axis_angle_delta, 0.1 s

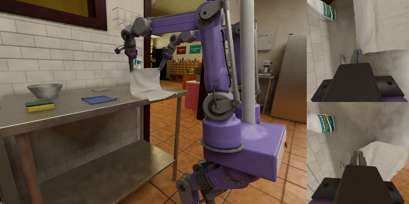R 529 -97 1074, 49 14 -86, -87 0 -49, 6. L 530 184 1075, 46 -38 -80, -87 0 -50, 2. Camera -283 774 1102, 69 -68 -25, -70 -71 2

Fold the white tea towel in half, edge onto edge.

right position: 0.4 -0.1 -1.1; gripper: 0.5
left position: 0.3 0.0 -1.1; rotation: 0.17 0.99 0.00 0.5; gripper: 0.0
